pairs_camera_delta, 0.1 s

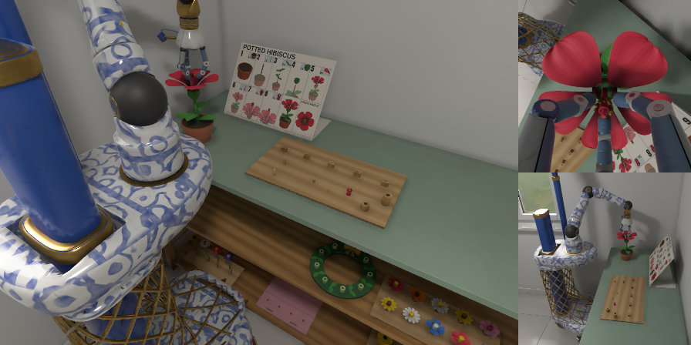R -228 -337 1116, -7 80 60, 48 -50 72, 26, tips 0 -21 146, 18 11 146, -18 10 146. Camera 669, 0 -79 -61

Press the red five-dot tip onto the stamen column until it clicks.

position x=+0 y=-1 z=+0 grip=+1 thumb thumb_x=+0 thumb_y=+0 thumb_z=+0 index index_x=+0 index_y=+0 index_z=+0 middle middle_x=-1 middle_y=+1 middle_z=+0
